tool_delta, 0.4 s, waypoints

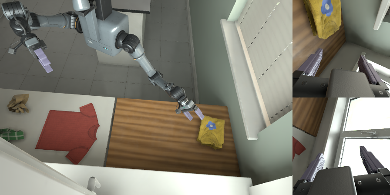R -417 677 584, 57 47 -67, 31 -88 -35, 93. L 372 1078 542, 66 54 -52, 43 -84 -33, 94. Base. Camera 2093, 4 84 53, 100 -5 0

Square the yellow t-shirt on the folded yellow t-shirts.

done
